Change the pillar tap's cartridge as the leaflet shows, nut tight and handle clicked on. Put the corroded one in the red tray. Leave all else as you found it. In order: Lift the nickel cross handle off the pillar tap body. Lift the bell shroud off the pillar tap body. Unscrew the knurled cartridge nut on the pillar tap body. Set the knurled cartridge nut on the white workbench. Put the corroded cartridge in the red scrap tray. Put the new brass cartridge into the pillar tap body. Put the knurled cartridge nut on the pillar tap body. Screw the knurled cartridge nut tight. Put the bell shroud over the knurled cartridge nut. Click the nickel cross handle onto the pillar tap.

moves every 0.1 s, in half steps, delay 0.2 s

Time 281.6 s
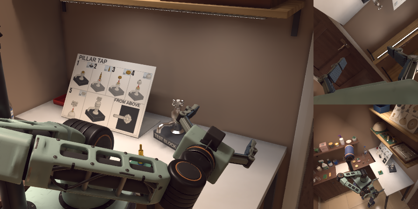C523 R538589437540507591418460540138e425559366

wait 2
R501504501496500498500
R507512504489498497500e513484505
R510520507482496492500e524472508
R514528509476494489500e531462512
R517534509469490488500e538454517
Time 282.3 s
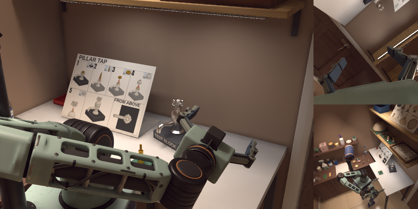C523 R538590438540510591417462541138e426558366

R518538511461488484500e544446524
R519542509457484480500e548440531
R521544508454480477500e554436540
R522546506447476475500e558432550
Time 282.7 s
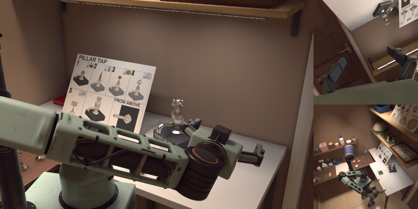C523 R542598440535527590411481541138e434548370

R524546505444472472500e557430562
R525542504443468471500e558432571
R528536501439462469500e558434583
R530530500439458469500e553440590
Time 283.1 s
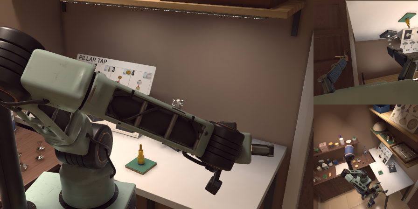C523 R546608441528553580404513525138e447534380

R530524497442454470500e549446597
R530514497443452471500e542454598
R533504500444450473500e533462600
R534498504446450474500e527468603
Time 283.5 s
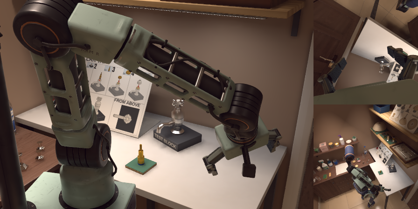C523 R553615441521579558410538481138e459521399

R532492505448450477500e520476601
R531486507453452481500e514482594
R528484510457456483500e507488587
R528480512461460484500e501492581
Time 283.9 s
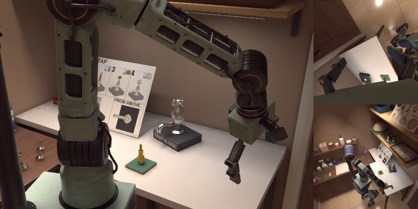C523 R560614442521593530435536433138e465514421

R524480514466466487500e500498568
R522482512471470489500e498500557
R517486512476476492500e496502545
R510488507485484495500e497502532
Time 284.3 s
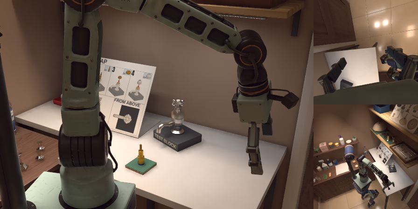C523 R566610444526596509464518409138e465512438

R507492504492492497500e498500518
Re500500506
hold
R500500500500500500500
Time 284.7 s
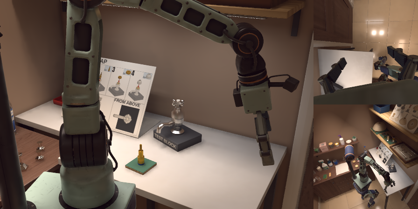C523 R568608446530595500477507403138e464512445

hold
R500502500
R500508500e500508500
R500522500e500522500
R500536500e500536497
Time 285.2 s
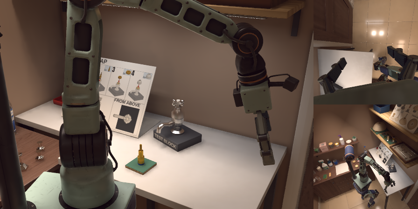C523 R568608446530595500477507403138e464512445

R501548499e503542492
R500554500e505542490
R500546500e502540496
R500540500e500540500
